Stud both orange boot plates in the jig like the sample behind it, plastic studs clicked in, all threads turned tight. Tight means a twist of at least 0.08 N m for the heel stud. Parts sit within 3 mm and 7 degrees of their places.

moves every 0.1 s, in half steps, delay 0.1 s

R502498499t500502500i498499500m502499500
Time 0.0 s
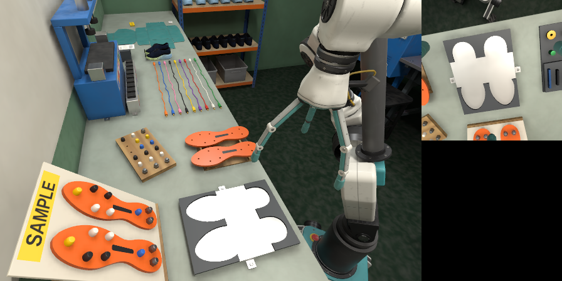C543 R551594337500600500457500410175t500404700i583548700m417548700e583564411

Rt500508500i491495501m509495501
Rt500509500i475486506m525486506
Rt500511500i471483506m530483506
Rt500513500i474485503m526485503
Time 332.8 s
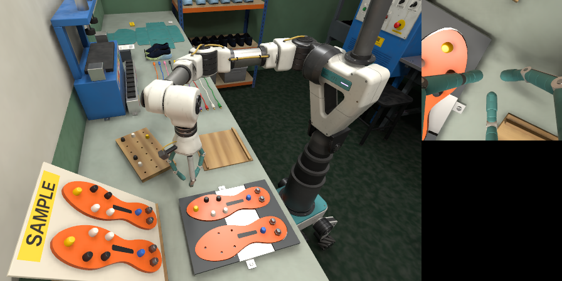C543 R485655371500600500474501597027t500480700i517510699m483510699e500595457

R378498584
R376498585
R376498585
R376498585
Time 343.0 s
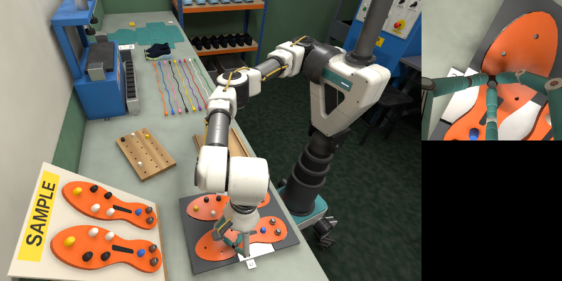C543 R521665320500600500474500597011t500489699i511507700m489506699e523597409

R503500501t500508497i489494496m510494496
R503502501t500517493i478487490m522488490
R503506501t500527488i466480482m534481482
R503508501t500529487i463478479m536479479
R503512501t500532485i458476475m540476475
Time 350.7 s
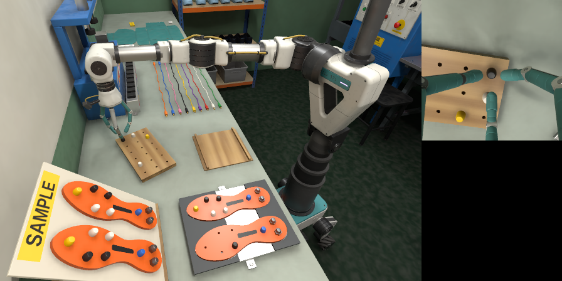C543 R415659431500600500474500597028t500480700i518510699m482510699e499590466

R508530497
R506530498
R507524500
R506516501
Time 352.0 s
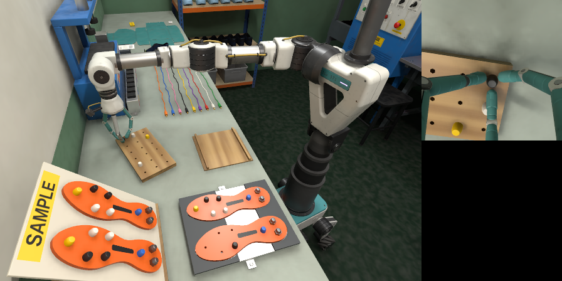C543 R415666431500600500474500597018t500486699i514508699m486508699e499594466

Rt500504500i496498500m504498500
Rt500500501i501500500m504497500
Rt500503499i496497498m504497498
Rt500507497i490494496m509495496
Rt500506497i492496497m505497497
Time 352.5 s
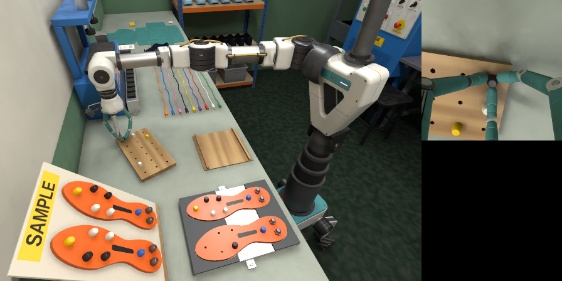C543 R415666431500600500474500597013t500488700i512507699m489506700e499594466

Rm505497498
Rm506496498
Rt500504499
R507490500m507496498
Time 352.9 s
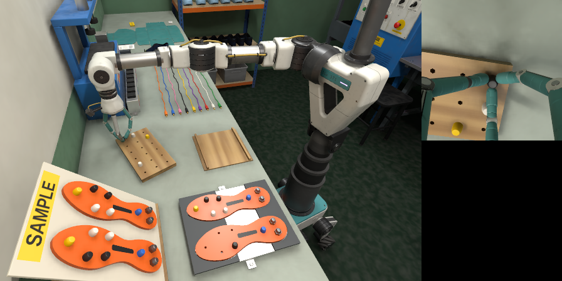C543 R415666431500600500474500597012t500489698i511507699m489506699e499594466

R507482500t500505499i493495498
R509464496m507496497
R516450492
R536446471t500506498i492496497m508496497
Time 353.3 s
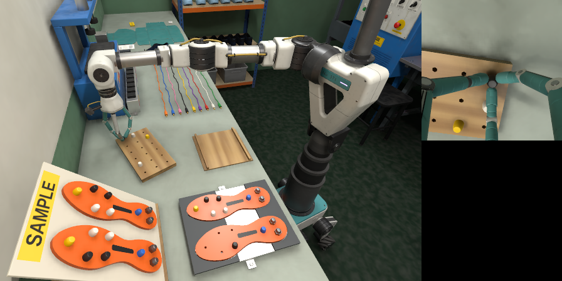C543 R416664431500600500474500597012t500489699i511506699m489506699e499593466

R560450450
R588464422i491495497
R605478406
R618490395
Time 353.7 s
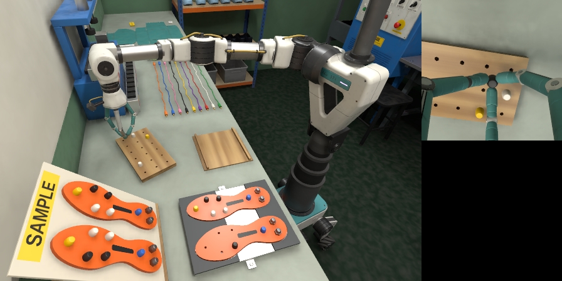C543 R423656423500600500474500597011t500489699i511506699m489506699e498590473

R620494391t500507498i490494496m509495497
R620496391
R620496391
R617498391501500497500
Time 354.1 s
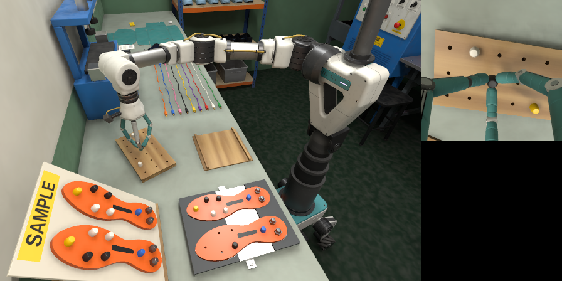C543 R443655405499600500474500597011t500489699i511506699m489506699e498592475

R617498391
R615498387
R613498384
R607498379
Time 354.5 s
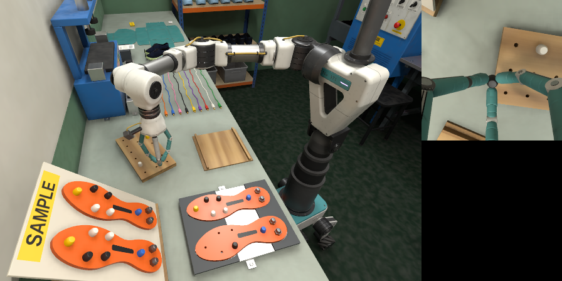C543 R463655386500600501474499597011t500489699i511506699m489506699e499593467

R602498375
R596498374
R592496371
R591496370
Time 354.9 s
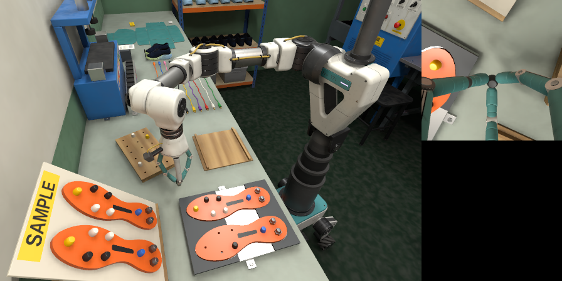C543 R481655365501600501474499597011t500489699i511506699m489506699e501593450

R589498366
R589498366
R587498367
R582498378
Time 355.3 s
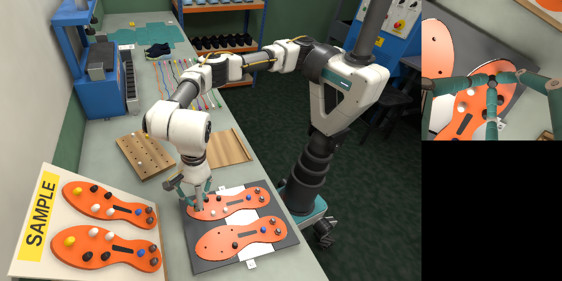C543 R496655342501600501474499597011t500489699i511506699m489506699e509592429

R574500391
R560504410
R547508430
R531514456
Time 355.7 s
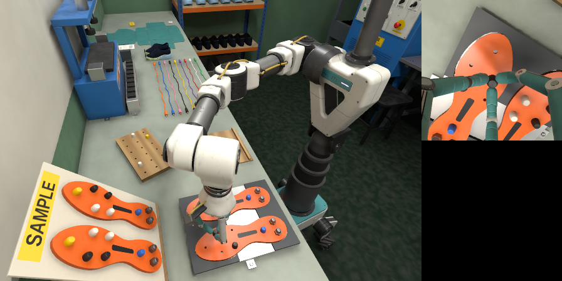C543 R509655322501600501474499597011t500489699i511506699m489506699e522590410

R518516476
hold
hold
R503500501
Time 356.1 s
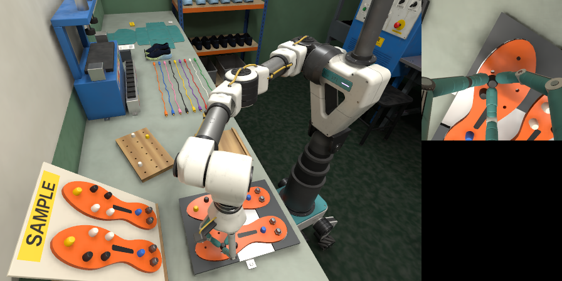C543 R513658316501600501474500597011t500489699i511506699m489506699e528591404

hold
hold
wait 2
R499498503
R497498502
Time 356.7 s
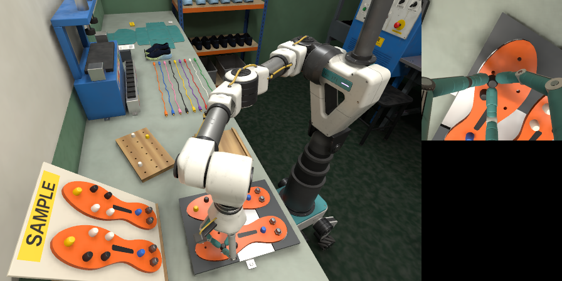C543 R513658316501600500474500597011t500489699i511506699m489506699e528591404

hold
hold
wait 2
R503502501
R504508499
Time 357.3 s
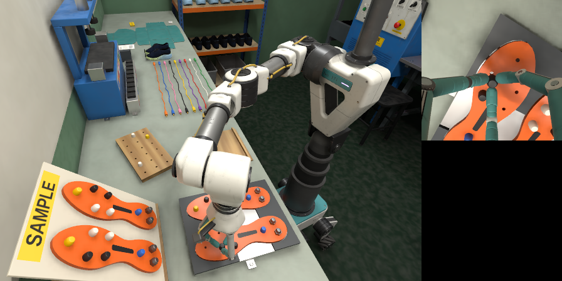C543 R512658316501600500474500597011t500489699i511506699m489506699e528591404

R504512499
R504512499
R503512501
R504512502
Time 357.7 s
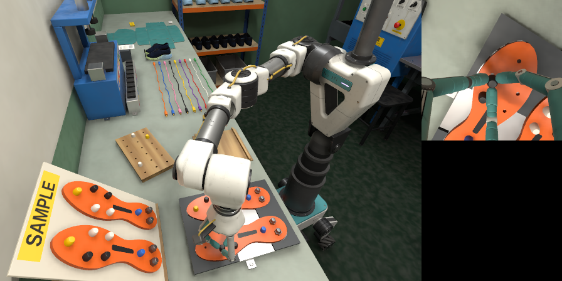C543 R512660316501600500474500597011t500489699i511506699m489506699e528592404

R504512502
R503512501
R503512501
R503512501
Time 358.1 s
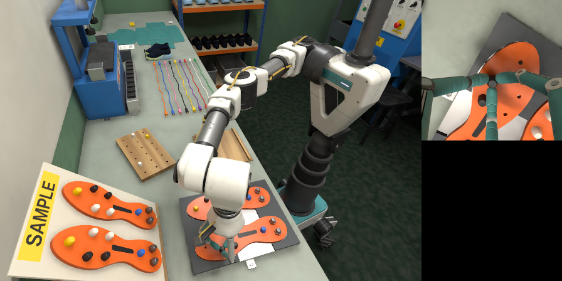C543 R512662316501600500474500597011t500489699i511506699m489506699e528594404

R503510501
R501510502
hold
hold
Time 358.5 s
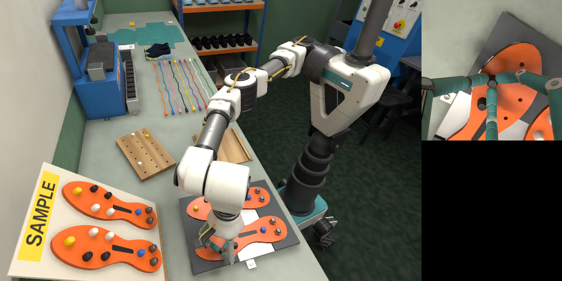C543 R512665316501600500474500597011t500489699i511506699m489506699e528595404

R503498501
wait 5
R503500501t500511496i486492494m514493494
R503502501t500523490i471483485m530484485
R503506501t500537481i455474471m545475472
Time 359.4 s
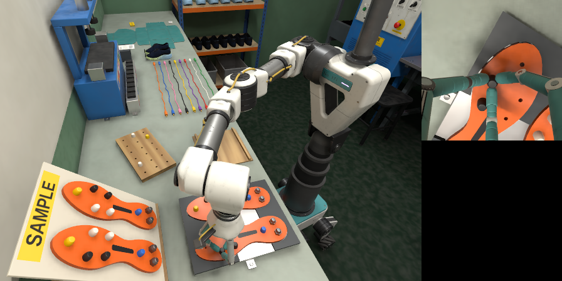C543 R512665316501600500474500597010t500489699i510506699m490506699e528595404

R501508502t500539479i452472467m548473468
R501514502t500537480i452472468m548472468
R501520502501500502500t500536481
R501526502
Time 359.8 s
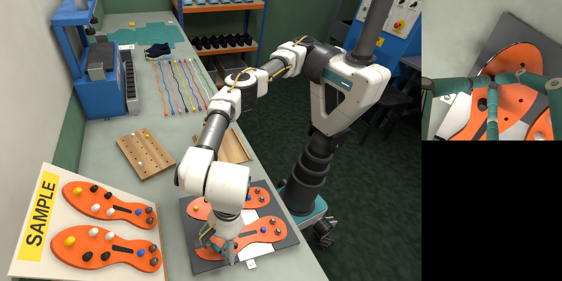C543 R512665316501600500474500597007t500492697i510506698m491507698e528595404

R501530502t500535482
R501532502t500536481m547471468
R501534502
hold
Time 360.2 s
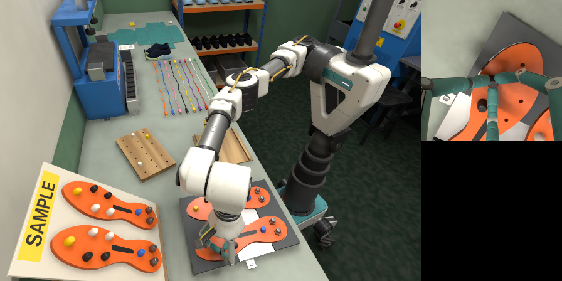C543 R512665316500600500474500597007t500491696i510505697m492506697e528595404

R501532502
R501522502
R501510502
R501504502
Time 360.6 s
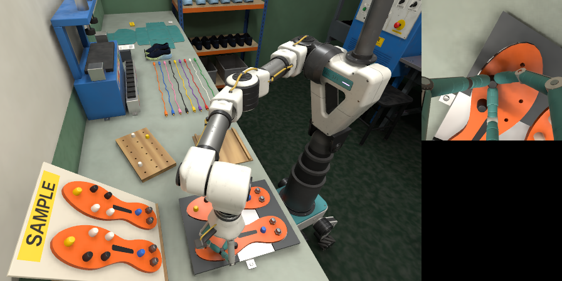C543 R512665316500600500474500597007t500491696i510504697m492506697e528595403

R501498502
hold
hold
hold
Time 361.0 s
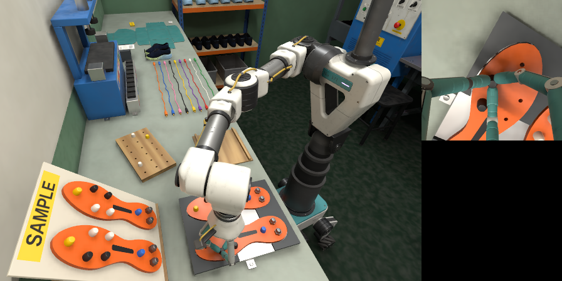C543 R512665316500600501474499597006t500492696i510504697m492506697e528595404

R503498501
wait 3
Rt500523490i469483484m530482484
Rt500504499i494497498m505497498
Rt500499500i501500500m499500500
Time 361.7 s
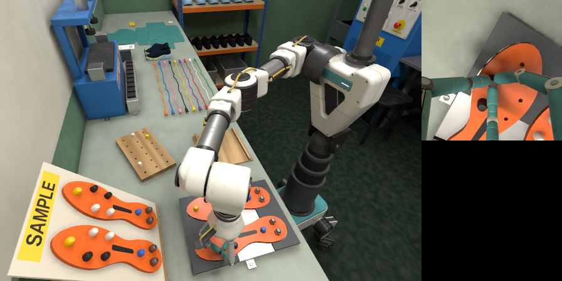C543 R512665316500600501474499597009t500491697i511505698m490507698e528595404

Rt500499500i501500500m499500500
Rt500499500i501500500m499500500
Rt500498500i501501500m499501500
Rt500498499i502501499m498501499
Rt500498499
Rt500498500i502502500m498501500
Rt500496502i503502501m497501501
Rt500495503i503503502m496501502
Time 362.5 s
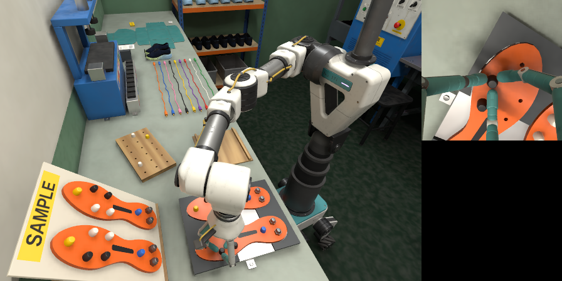C543 R512665316500600501474499597017t500486696i514507698m487509697e528595404

Rt500496502
R503496501t500497501m498501501
R501490502
R501478504
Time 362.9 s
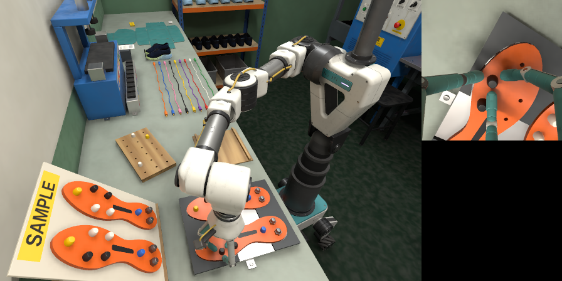C543 R512665316500600501474499597026t500481699i517510699m483510699e528595404

R497462509
R488452525
R471454553
R452464583
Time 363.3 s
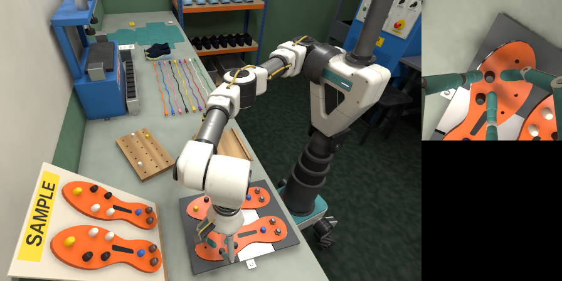C543 R511660317500600501474499597027t500480699i517510699m483510699e526592405

R435478611
R425486629
R422494639
R422496639
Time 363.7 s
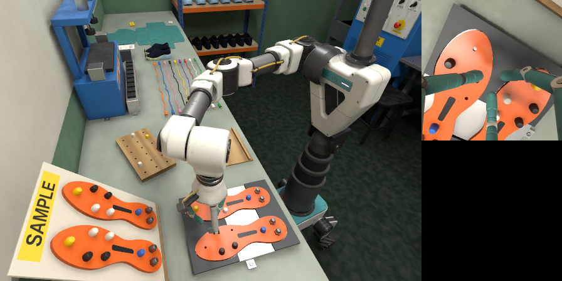C543 R501655334499600500474500597027t500480699i517510699m483510699e513591422

R421498637
R422498636
R422498636
R422498636
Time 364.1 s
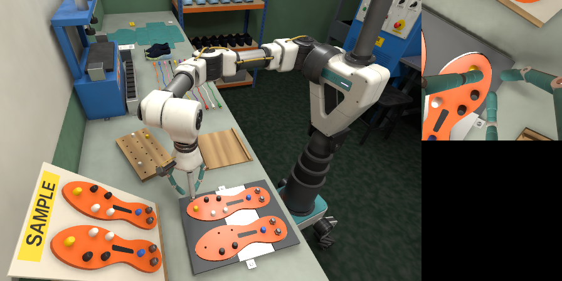C543 R486655358500600500474500597027t500480699i517510699m483510699e502592446

R421498634
R420498635500500500500
R420498635
R421498637
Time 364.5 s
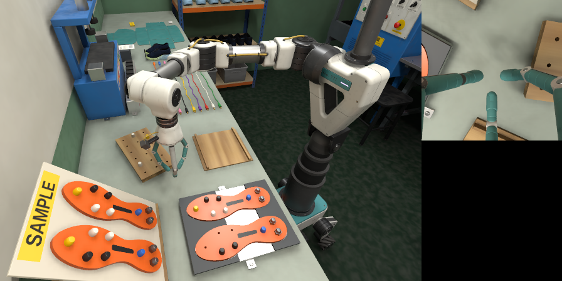C543 R472655382500600500474500597027t500480699i517510699m483510699e499592467

R422498636
R422498636
R421498634
R423498630
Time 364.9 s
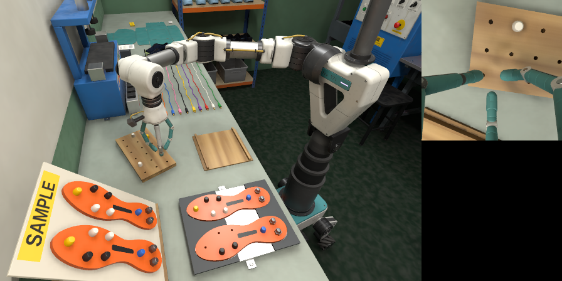C543 R458655405500600500474500597027t500480699i517510699m483510699e499593485

R430500621
R438502606
R451506585
R464510565
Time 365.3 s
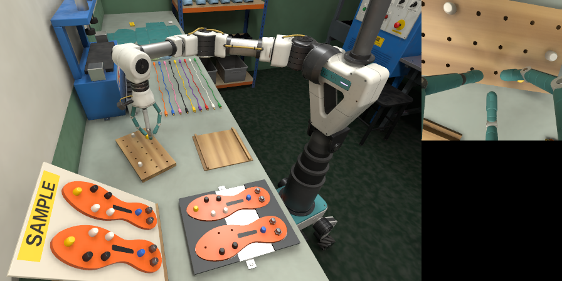C543 R445656427500600500474500597027t500480699i517510699m483510699e501593496

R479516538
R492516517
R499510506
hold
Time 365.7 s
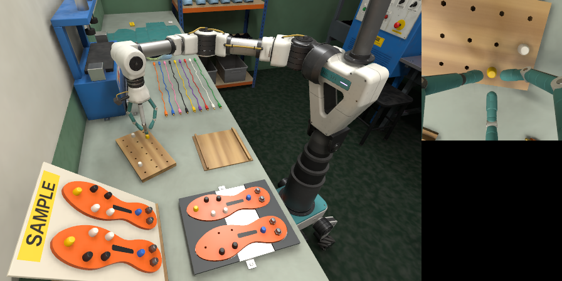C543 R440658436500600500474500597027t500480699i517510699m483510699e502594500

hold
R503498498
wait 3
R505496497
hold
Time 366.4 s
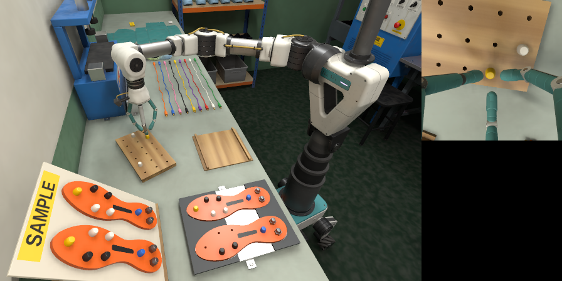C543 R440659436500600500474500597027t500480699i517510699m483510699e502594500

hold
hold
R503508498
R503520498
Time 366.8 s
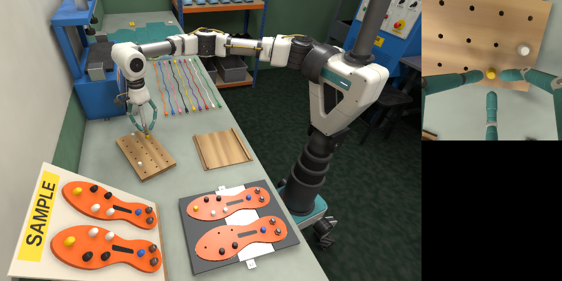C543 R440659436500600500474500597027t500480699i517510699m483510699e502594500

R503530498
R503530498
R503524498
R503516498
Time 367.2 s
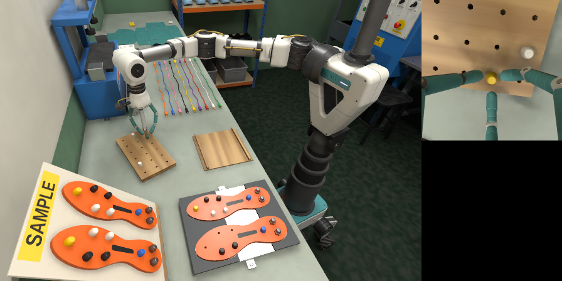C543 R440664436500600500474500597027t500480699i517510699m483510699e502596500

R502508499
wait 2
R504498499
hold
Rt500502500i498499500m502499500
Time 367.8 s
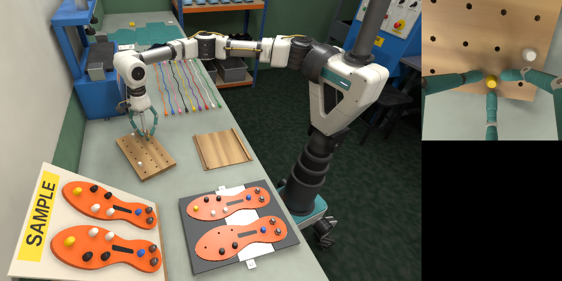C543 R440666435500600500474500597027t500480699i517510699m483510699e502597500

Rt500504500i496498500m504498500
Ri496498500m504498500
Rt500504500i496498500m504497500
Rt500504500i496498500m504497500
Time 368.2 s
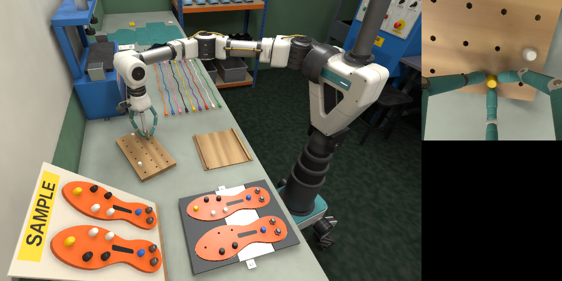C543 R440666435500600500474500597018t500484699i513508699m487508699e502597500

Rt500504500i496497500m504498500
Rt500500501i499500500m501500500
Rt500503499i495497498m505497498
Rt500507497i489494495m511494495
Rt500508497
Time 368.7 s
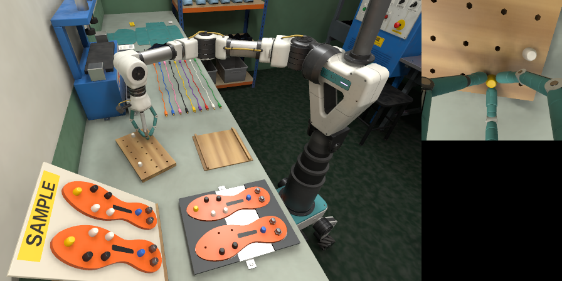C543 R440666435500600500474500597013t500486700i511507700m489506700e502597500

hold
hold
hold
R502490499
R503482498
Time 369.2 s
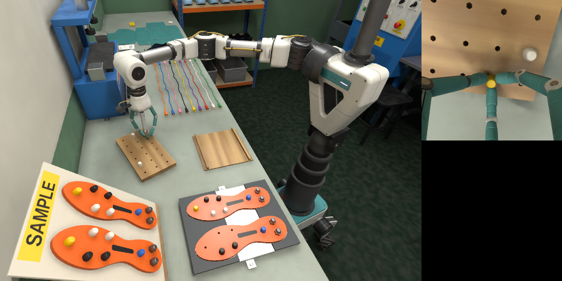C543 R440666435500600500474500597011t500488699i510506699m490506699e502597500

R505464497
R508452490
R521446467
R538450438
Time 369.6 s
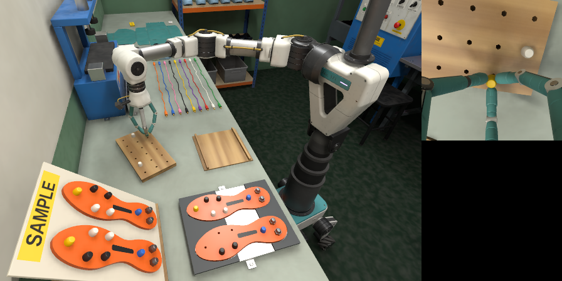C543 R440661435500600500475500597011t500488699i510506699m490506699e502595500

R555464406
R567476384
R575488371
R577494367
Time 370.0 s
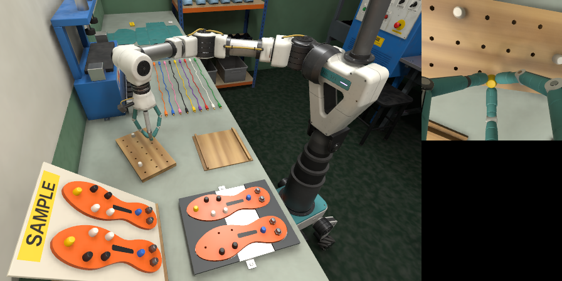C543 R449655419500600500474500597011t500488699i510506699m490506699e500593493

R580496367
R578498369499500498500
R577498367
R577498367
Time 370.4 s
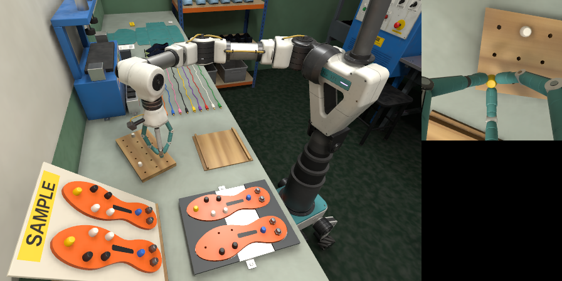C543 R462655396500600500474500597011t500488699i510506699m490506699e499593479

R574496366
R574496366
R573496365498500501500
R572498366
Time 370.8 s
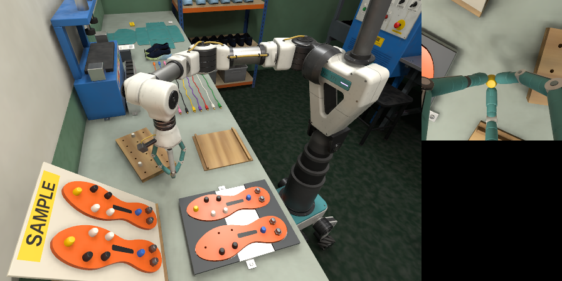C543 R475655373501600500474500597011t500488699i510506699m490506699e499593460

R570498364
R569498365m509494497
R569498362
R569500365
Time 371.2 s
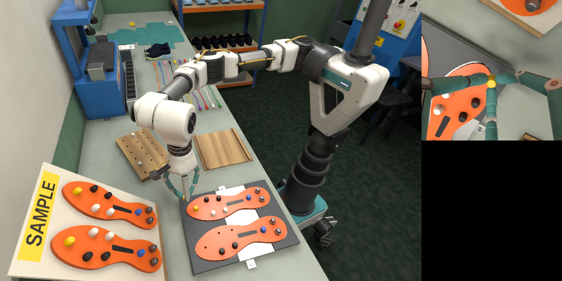C543 R487655349501600500474500597011t500488699i510506699m489505699e505592439

R565500375
R558500389
R547502408
R539506428
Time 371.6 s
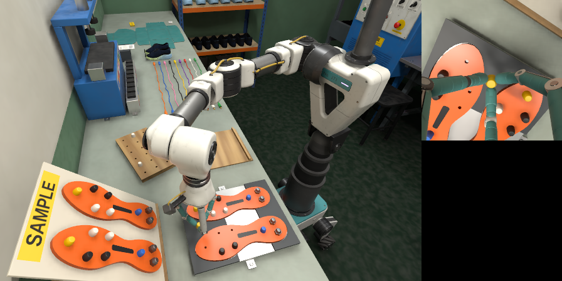C543 R497655328501600500474500597011t500488699i510506699m489505699e517591417

R525512455
R515516476
R506512491
hold
